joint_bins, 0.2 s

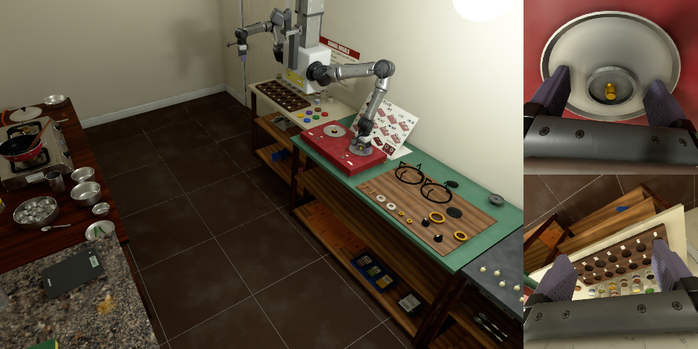R joints 69 124 -63 132 105 -88 28, 199 -530 1138, 0 0 -100, -29 -96 0, 94. L joints 52 128 -125 120 75 -23 -6, -25 587 868, -1 0 -100, 1 -100 0, 92. Torso joints 373. Base. Camera 1468 1853 2165, -40 -67 -63, -85 52 -1

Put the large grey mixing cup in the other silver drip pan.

128 128 128 128 128 128 128 255 127 129 129 129 129 128 127 251 128 128 128 128
